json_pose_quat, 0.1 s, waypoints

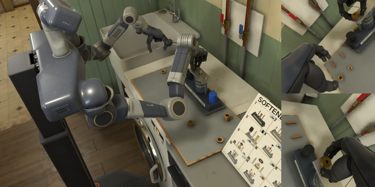R 614 50 1025, 0 -1 -100, 81 59 -1, 30, tips 15 25 125, 24 69 125, 7 70 125, -10 41 57, -22 40 52. L 505 252 1065, 0 0 -100, -97 26 0, 60, tips 15 -9 124, 24 -84 125, 7 -85 126, -10 -40 66, -21 -40 59. Base. Camera 44 -940 1839, 20 74 -64, 92 -37 -15
{"right": {"position": [0.614, 0.050, 1.025], "rotation": [0.002, 0.454, 0.891, -0.005], "gripper": 0.030, "thumb": [0.015, 0.025, 0.125], "index": [0.024, 0.069, 0.125], "middle": [0.007, 0.070, 0.125], "ring": [-0.010, 0.041, 0.057], "little": [-0.022, 0.040, 0.052]}, "left": {"position": [0.505, 0.252, 1.065], "rotation": [0.001, -0.609, 0.793, -0.001], "gripper": 0.060, "thumb": [0.015, -0.009, 0.124], "index": [0.024, -0.084, 0.125], "middle": [0.007, -0.085, 0.126], "ring": [-0.010, -0.040, 0.066], "little": [-0.021, -0.040, 0.059]}, "base": [0.000, 0.000, 0.000]}

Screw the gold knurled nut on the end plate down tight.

{"right": {"position": [0.615, 0.050, 1.026], "rotation": [0.001, 0.148, 0.989, -0.002], "gripper": 0.020, "thumb": [0.015, 0.031, 0.125], "index": [0.024, 0.065, 0.125], "middle": [0.007, 0.065, 0.125], "ring": [-0.010, 0.040, 0.066], "little": [-0.021, 0.039, 0.060]}, "left": {"position": [0.505, 0.253, 1.065], "middle": [0.007, -0.084, 0.126], "ring": [-0.010, -0.041, 0.065], "little": [-0.022, -0.040, 0.059]}}
